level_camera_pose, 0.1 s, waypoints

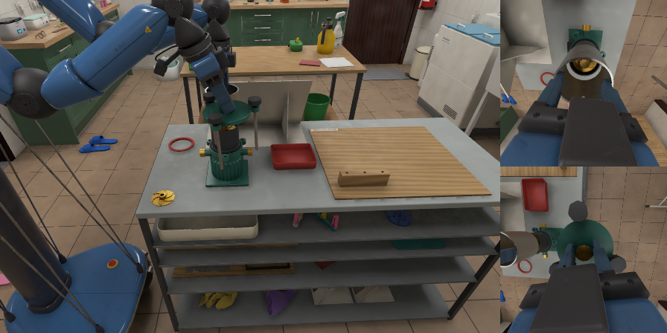R -57 296 646, 38 92 10, 24 1 -97, 36. L -89 365 881, 1 100 0, -10 0 -100, 72. Base. Camera 682, -1 59 80, 100 1 0
R486574412538592510524501403036 L478591470501600500490500400072 B500500500

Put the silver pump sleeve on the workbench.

R485573412538592510524500403000 L466590480521598499496500400074
